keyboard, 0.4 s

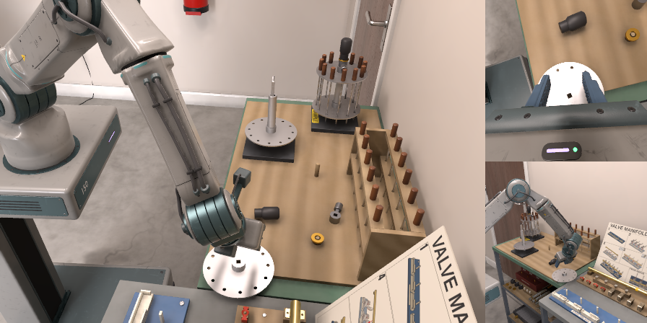R -4 613 546, 18 82 55, 95 0 -31, 50. Camera 691, 0 61 79, 100 0 0

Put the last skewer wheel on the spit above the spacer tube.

> a5 f9 s22
